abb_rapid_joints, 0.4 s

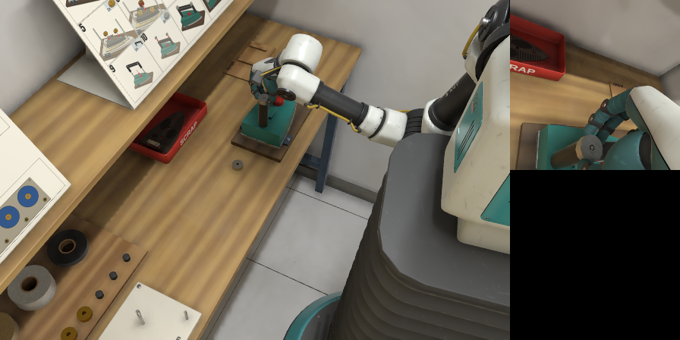R joints 7 9 107 -13 -84 38, 452 -336 168, 0 1 -100, 78 -62 0, 22, tips 15 27 124, 24 64 125, 6 64 125, -10 40 59, -21 41 53. Torso joints 457. Base. Camera 231 534 1035, 16 -59 -79, -96 -28 1
MoveAbsJ [6.5,9.4,107.2,-13.0,-84.4,37.9], vmax, fine, tool0;
g_MoveTo 22.1;
Set_thumb [14.5,27.4,123.6];
Set_index [23.7,64.5,124.6];
Set_middle [5.8,64.5,124.7];
Set_ring [-9.6,40.2,59.2];
Set_little [-21.4,40.7,53.5];
Set_torso [457.1];
Set_base [0.0,0.0,0.0];

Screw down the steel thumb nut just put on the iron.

MoveAbsJ [9.2,5.6,103.6,-22.3,-88.0,46.3], vmax, fine, tool0;
g_MoveTo 6.9;
Set_thumb [16.0,41.4,119.7];
Set_index [22.8,58.4,122.9];
Set_middle [5.5,56.7,121.7];
Set_ring [-10.1,41.4,57.0];
Set_little [-21.5,41.8,51.1];
Set_base [0.2,-0.1,0.0];
